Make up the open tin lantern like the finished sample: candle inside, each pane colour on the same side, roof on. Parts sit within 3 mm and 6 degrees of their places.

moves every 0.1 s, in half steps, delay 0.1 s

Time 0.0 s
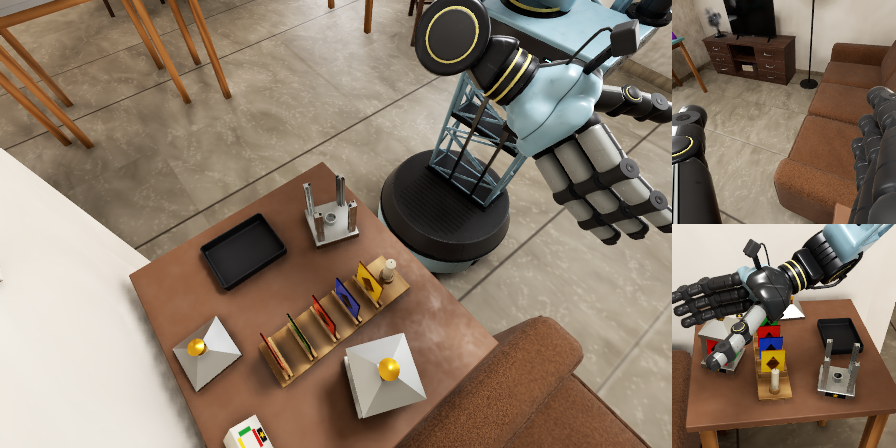C560 R588574313583528453448511415152t500408676i530590678m500590678r470590678e559466415

hold
Ri500503499r500503499
Ri500513494r500513494
Ri500520490r500520490
Ri500528482r500528482
Ri500522485r500522485
Ri500515489r500515489
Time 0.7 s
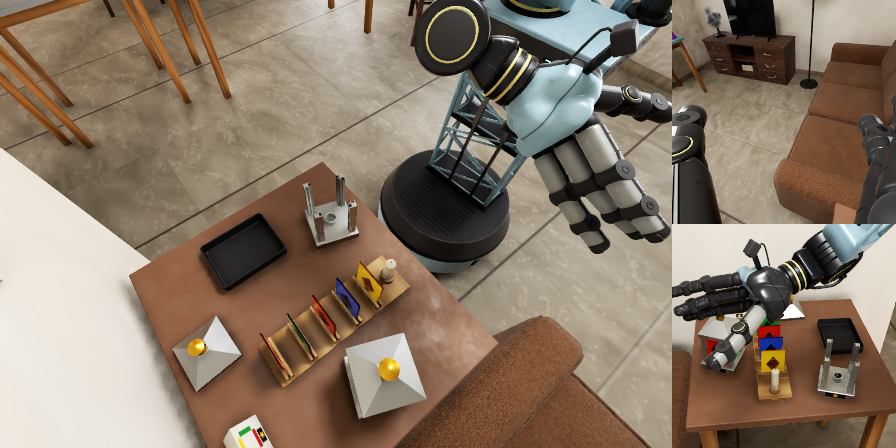C560 R588574313583528452448511415152t500407676i530613666m500590678r470613666e559466415

Ri500508494r500508494
hold
hold
R490508501496498510500t500504500m500497500
R473522502490496522500t500507500m500493500
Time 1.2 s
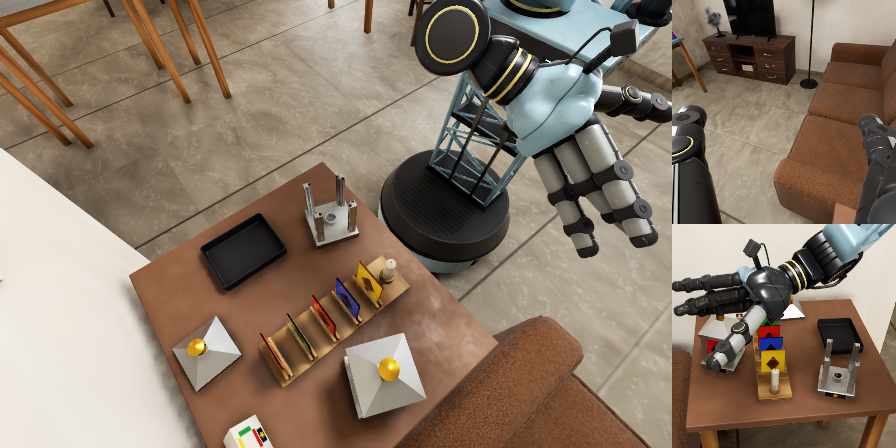C560 R588574313583529453448511415152t500407676i530624658m500590678r470624658e559466415

R451536502484490540500t500510500m500490500
R438548503481486552500t500511500m500489500
R432554502479482558500t500510499m500490499
R430556502480480561500t500508499m500490499
R430556502483476560500t500507499m500490499
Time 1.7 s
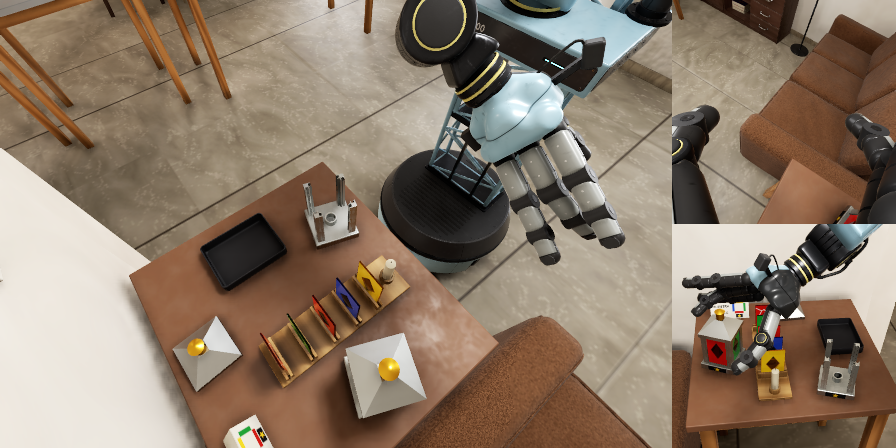C560 R574586314572552455461477411129t500422676i530623658m500574678r470623658e559465416

R432556502484472559500t500506500m500489500
R430560502487472558500t500507500m500489500
R425562502489472555500t500507500m500488500
R422564503493472552500t500508500m500488500
R422570503494470551500t500509500m500494500
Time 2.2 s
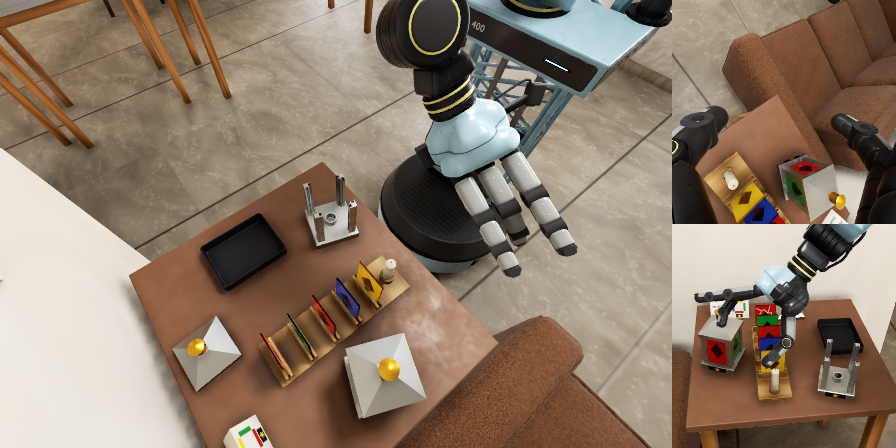C560 R554602314550577461502454411104t500431676i530623658m500558678r470623658e559466413

R423572501495468552500t500509500m500494500
R427572503499464554500t500509500e505516458
R437570502502462553500t500509500e518514452
R450566501503460554500t500499500e525512450
R460558500506460554500t500505500i500499500m500486499r500499500
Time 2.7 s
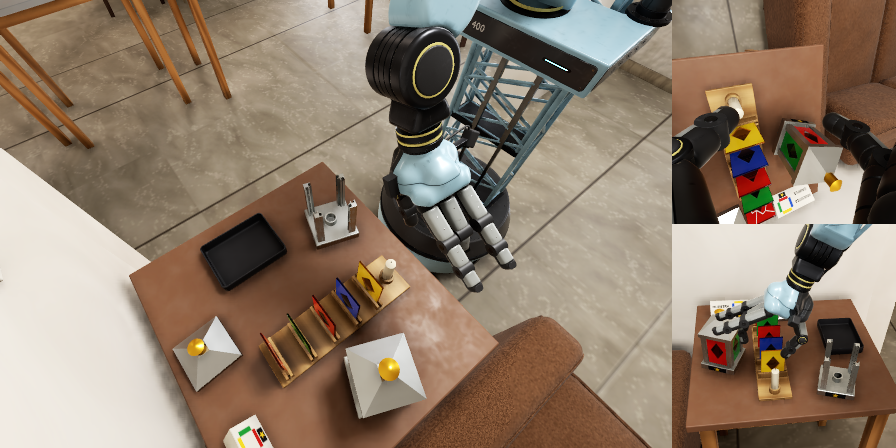C560 R535621315523593470550463422085t500442676i530623658m500551678r470623658e558471404

R473548502510460551500t500499500i500501498m500499501r500501499
R484542499511464545500t500503500r500502498
R494532498512470536500t500504500m500506501
R499520502510480525500
R502508501505490515500t500505500i500505496m500493499r500503497
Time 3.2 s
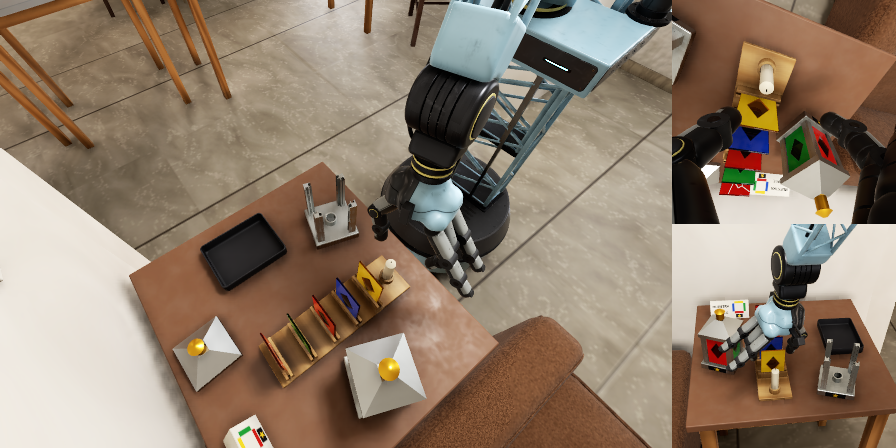C560 R528633315495598480581493442081t500445676i530619662m500549679r470621660e568474391

R502502501501498506500t500513499i500502499m500478496r500499500
Rt500501500i500503497m500502500r500504496
Rt500499500i500504496
Rr500505496
Rm500506500r500505496
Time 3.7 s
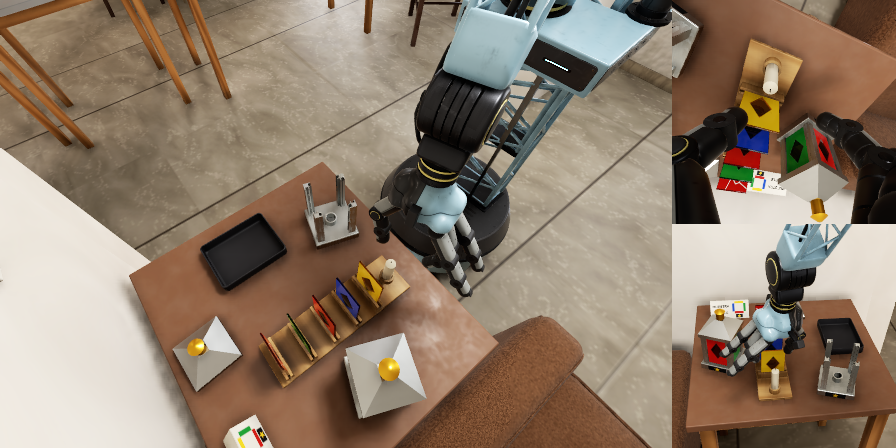C560 R528633315491598481583497444074t500449676i530623658m500547678r470620661e572474388

Ri500501499r500505496
R497508501t500503500m500496500r500503497
R487528499t500507500m500492500
R477548499t500511500m500489500
R472560499t500512500m500488500
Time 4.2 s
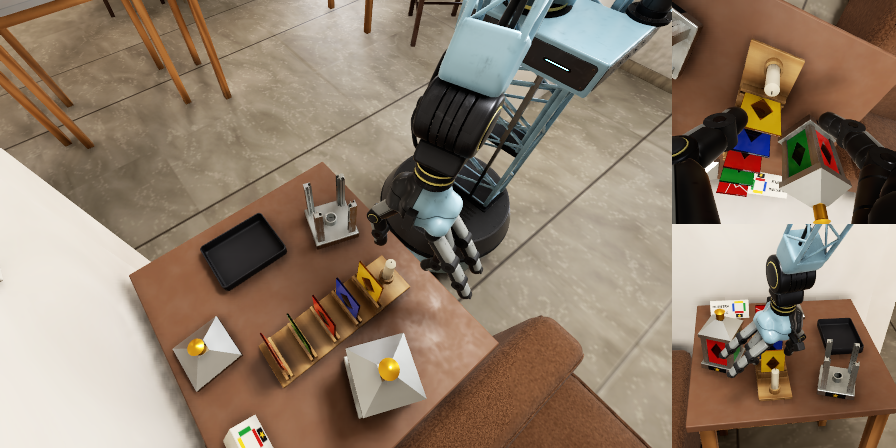C560 R527637315491598481583497444070t500452676i530625657m500545678r470624657e571475387

R481564500t500512500m500488500
R488562500t500512500m500489500
R496558500t500504499i500499501m500495499r500499501
R500552500t500513497i500495504m500482495r500495504
R502540501t500502500i500501500m500498500r500501500
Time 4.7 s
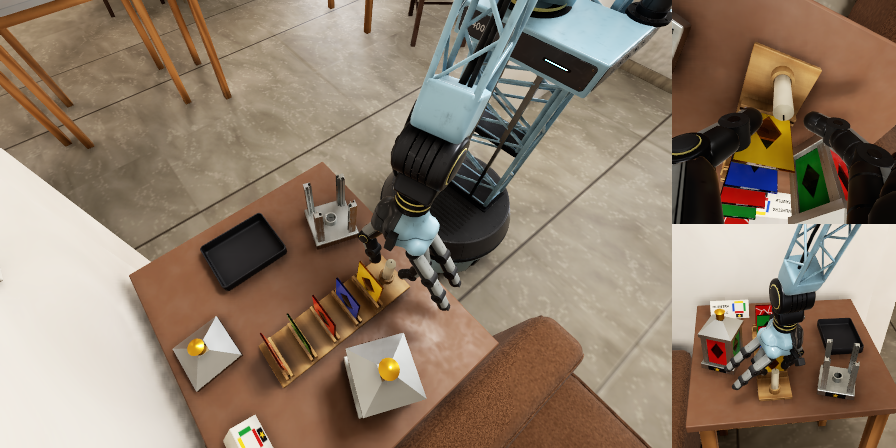C560 R523653314491598481583497444042t500466676i530624657m500530678r470624657e562486380

R500520500t500503500i500501500m500496500r500501500
Rt500499501i500503498m500506502r500503498
hold
Rm500503501
Rt500502500m500497500
